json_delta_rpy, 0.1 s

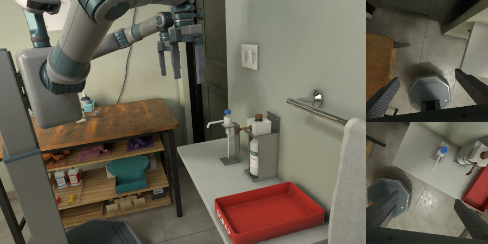R 423 -455 361, 0 0 -100, 0 -100 0, 128. L 589 -56 305, 0 0 -100, 0 -100 0, 128. Base. Camera -69 -1177 522, 50 79 -34, 83 -56 -9

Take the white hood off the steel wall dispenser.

{"right": {"position": {"x": 0.0, "y": 0.4, "z": -0.2}}, "left": {"position": {"x": -0.1, "y": 0.4, "z": 0.1}}}
